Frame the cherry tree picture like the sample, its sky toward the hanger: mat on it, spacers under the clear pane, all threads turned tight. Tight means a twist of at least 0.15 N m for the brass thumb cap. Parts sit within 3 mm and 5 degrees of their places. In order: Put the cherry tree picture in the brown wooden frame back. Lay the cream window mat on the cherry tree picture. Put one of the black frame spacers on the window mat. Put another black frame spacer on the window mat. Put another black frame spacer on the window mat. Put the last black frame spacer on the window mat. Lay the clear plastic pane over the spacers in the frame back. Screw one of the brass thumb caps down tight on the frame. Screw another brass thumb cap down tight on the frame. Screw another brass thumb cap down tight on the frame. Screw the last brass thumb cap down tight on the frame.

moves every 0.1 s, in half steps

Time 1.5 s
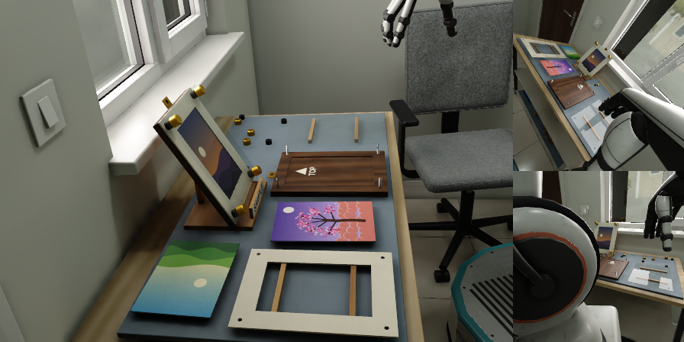C527 R601586583500600500402500478136t521485675i530648677m506649678r482650673l460647646e699484526

hold
Ri499500500m500498500
Ri497500500m500473498r500485502l500497502
Ri494500500m501437479r501441491l502469509
Ri493500499m502423446r502416458l509424494
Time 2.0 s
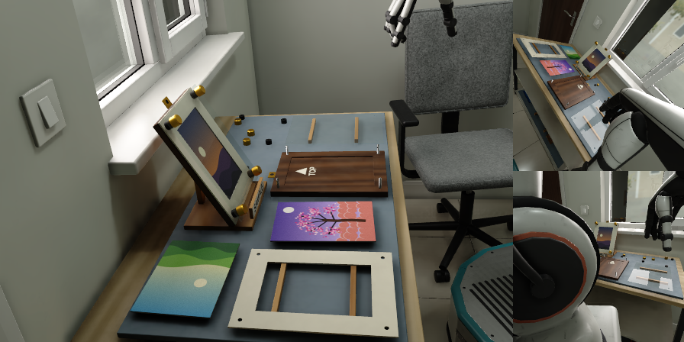C527 R601586583501600500402500478119t521485675i525648677m506600666r483608670l461627654e699484526

Rm503444439r503429424l511414454
Rm502477456r501468434l507445436
Rm501495483r501494465l501486451
Rm500499491l500502478
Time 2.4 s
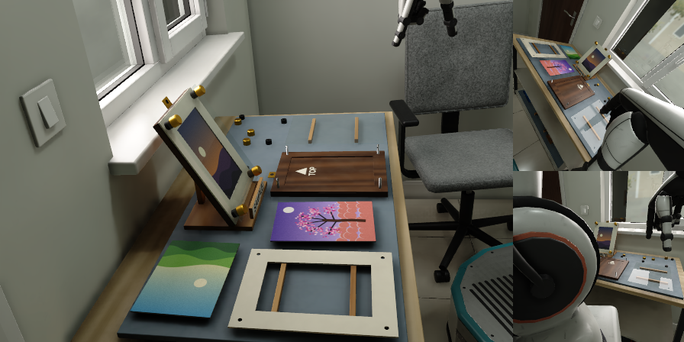C527 R601586583500600500402500478097t521484675i522643678m509562611r485557596l469555591e699484526

Rm500500494r501500497l501501492
B501502500
Rl501500498 B502506499
B504511497
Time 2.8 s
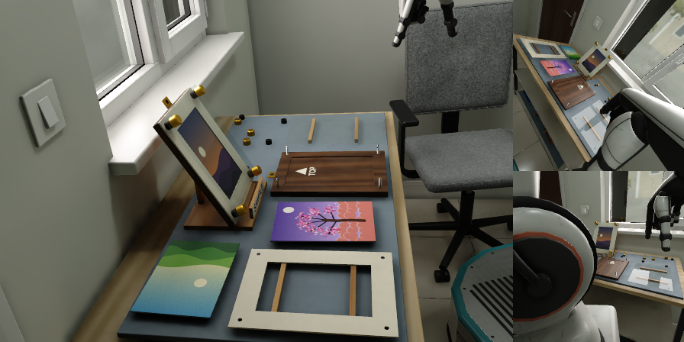C527 R601586582500600499402500479097t521484675i522643678m509562606r486557594l470555586e699484525

Rl500500499 B507517495
B509523494
B511528493
B513533492
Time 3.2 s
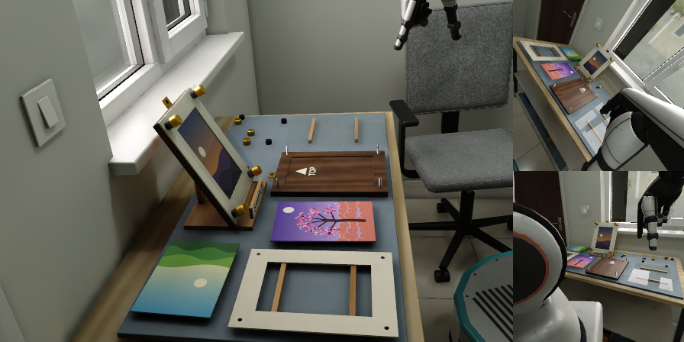C527 R600586573500600499402500480097t521484675i522643678m509562606r486557594l470555585e697484516

B515538491
B517543489
B519547488
B520550487
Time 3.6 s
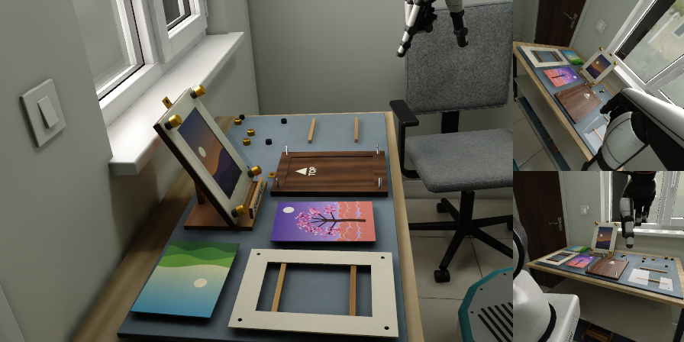C527 R598586555500600499401500484097t521484675i522643678m509562606r486557594l470555585e693484496

B522554487
B523558486
B524561485
B526563484
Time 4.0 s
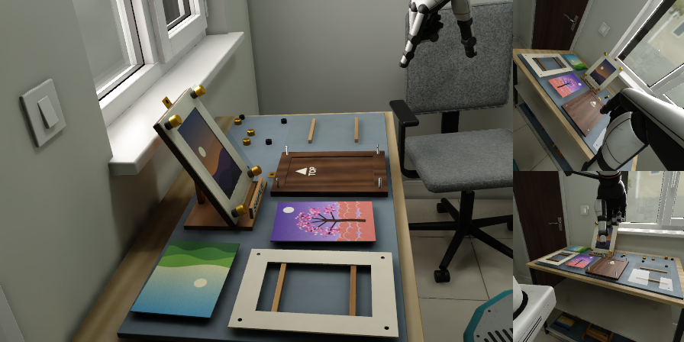C527 R594586533500600499401500488097t521484675i522643678m509562606r486557594l470555585e687484471

B527565483
B527566483
B527568483
B527567483
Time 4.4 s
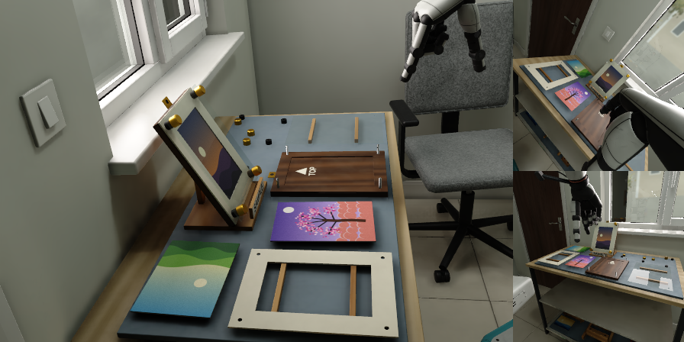C527 R588586508500600500400500493097t521484675i522643678m509562606r486557594l470555585e678484441

B527568483
B527567483
B527566484
B527565484
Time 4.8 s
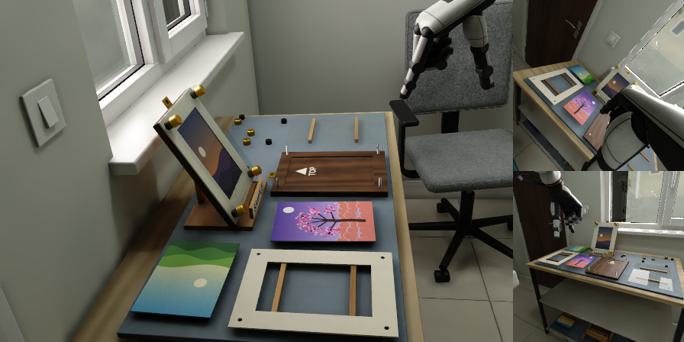C527 R581586482500600500400500498097t521484675i522643678m509562606r486557594l470555585e667484411

B526563484
B525561484
B523558485
B522555486
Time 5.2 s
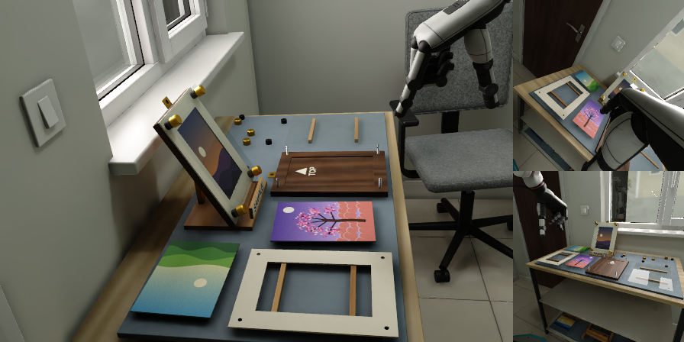C527 R574586460500600500400500503097t521484675i522643678m509562606r486557594l470555585e656484384

B520552487
B519548488
B518544489
B516540490
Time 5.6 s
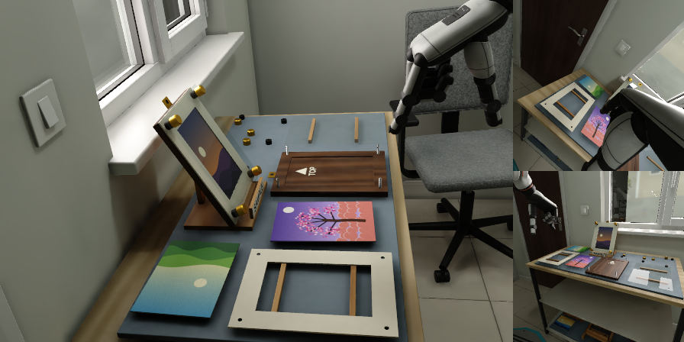C527 R567586443500600500400500507097t521484675i522643678m509562606r486557594l470555585e646484363

B513534492
B511529493
B509524494
B507519495
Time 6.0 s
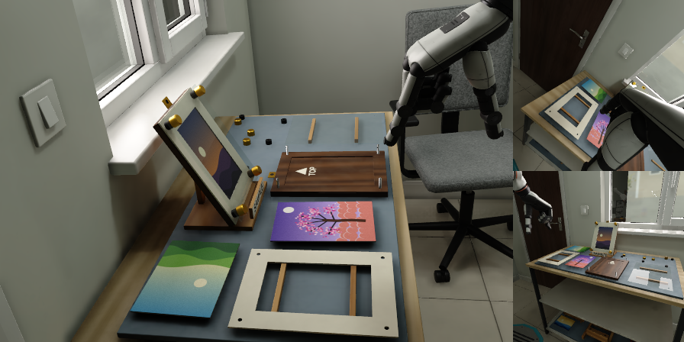C527 R563586433500600500400500509097t521484675i522643678m509562606r486557594l470555585e640484351

B505513497
B503507498
hold
hold
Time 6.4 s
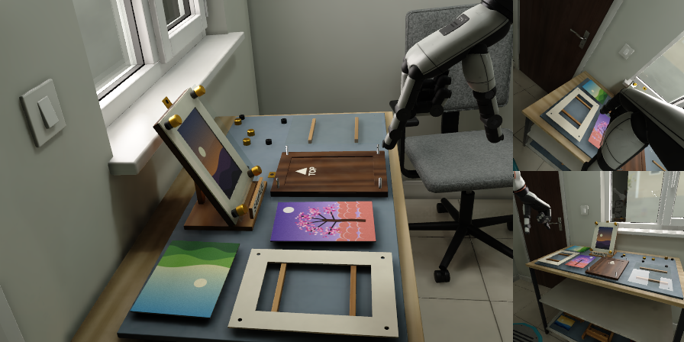C527 R562586431500600500400500509097t521484675i522643678m509562606r486557594l470555585e638484347

hold
R500504500
R500512500e500514500
R500524500e501528497
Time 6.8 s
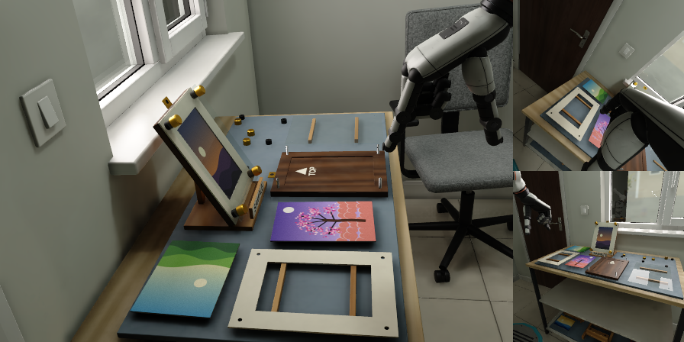C527 R562588431500600500400500509097t521484675i522643678m509562606r486557594l470555585e638485347

R500534500e501538497
R500542500e500540500
R500550500e499540503
R500552500e499540503
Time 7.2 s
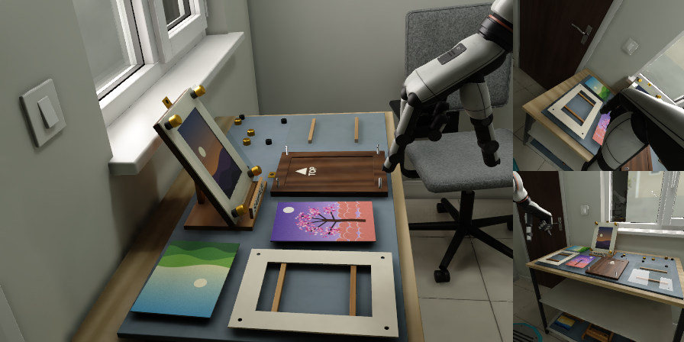C527 R562598431500600499400501509097t521484675i522643678m509562606r486557594l470555585e638494348

R500546500e500542500
R500540500e501542497
R500540500e501542497
R500542500e501542497
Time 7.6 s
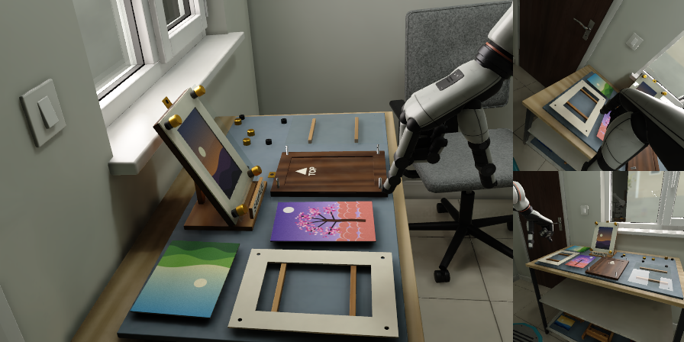C527 R562608431500600500400500509097t521484675i522643678m509562606r486557594l470555585e638503348

R499542498e502542499
R499538498e501542497
R500540500e501542497
R500540500e500542500
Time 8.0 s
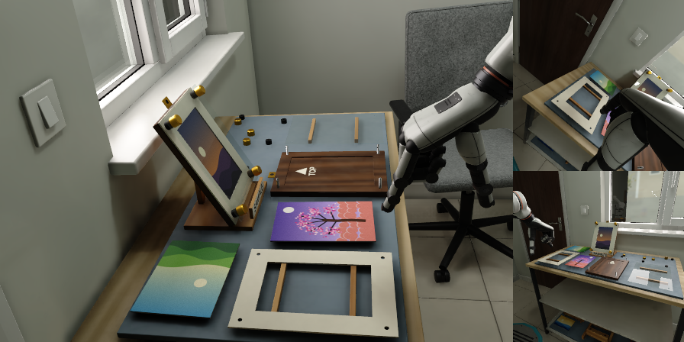C527 R562617431500600500400500509097t521484675i522643678m509562606r486557594l470555585e638512348

R500542500e500542500
R500542500e500542500
R500540500e500542500
R500540500e501542497
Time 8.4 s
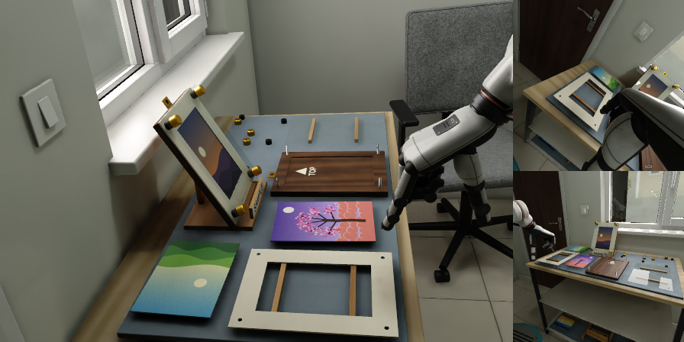C527 R562626431500600499400500509097t521484675i522643678m509562606r486557594l470555585e638522348

R500540500e501542497
R500542500e500542500
R500538500e501542497
R500532500e502544495
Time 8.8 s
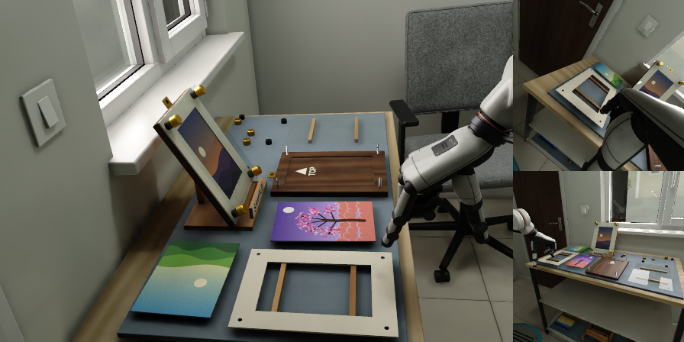C527 R562635431500600499400500509097t521484675i522643678m509562606r486557594l470555585e638531348

R500522500e502534495
Re501518497
hold
hold
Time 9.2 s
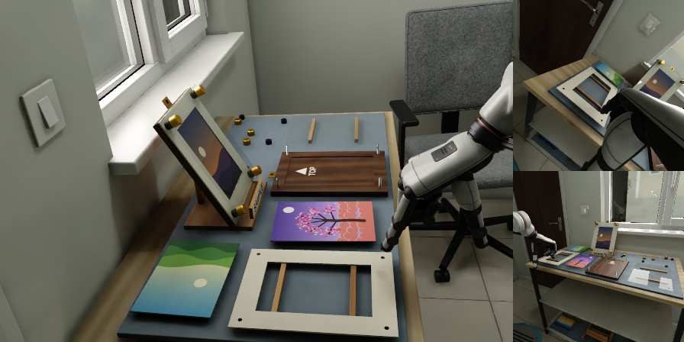C527 R562637431500600500400500509097t521484675i522643678m509562606r486557594l470555585e638536347

R502502499
hold
Rt500502501i500503499
R491500505500506500500
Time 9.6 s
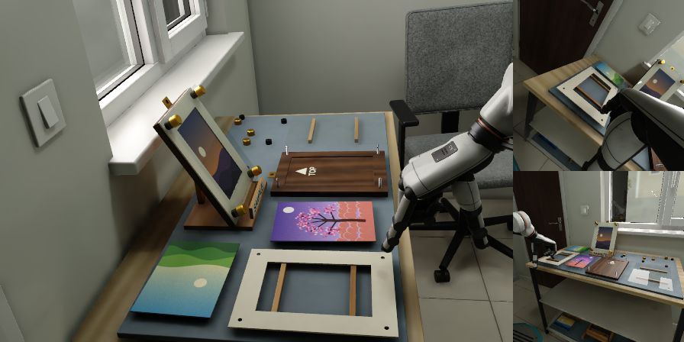C527 R562637431500600500400500510096t521485675i522643678m509562606r486557594l470555585e638536347

R482498515500518500500t500501500i500501500
R475496524500526500500t500501500
R472494527500530500500t500506502i500497501m500500499r500500499l501500499
R470494528502530499500t500505501i500498500r500501500
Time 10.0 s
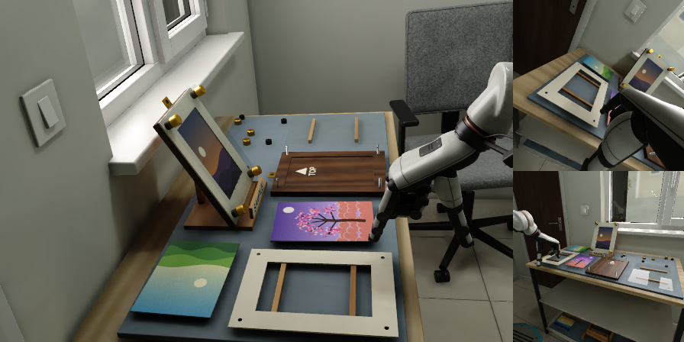C527 R557636436501600498404501529092t521489676i522642678m509562605r486557593l470555585e638535349

R468492529502532499500t500507502i500493502
R468492529503532501500t500512503i500488503m500500496r500501497l500501497
R468494529503532501500t500502500i499501499m500500501r500500501l500500501
R468494529503532501500l500500501
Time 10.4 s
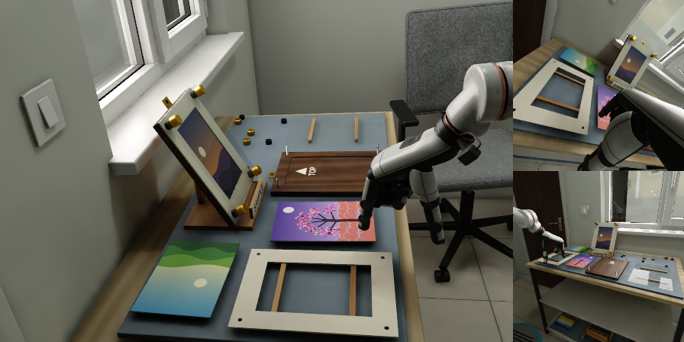C527 R550635443501600498414502551079t521497679i521634680m509562604r486557593l470556584e637535352

R468494529503530501500
R468492529503530501500t500500499i500501499
R468492529502532499500t500503499i500498499
R468492529502532499500t500504500
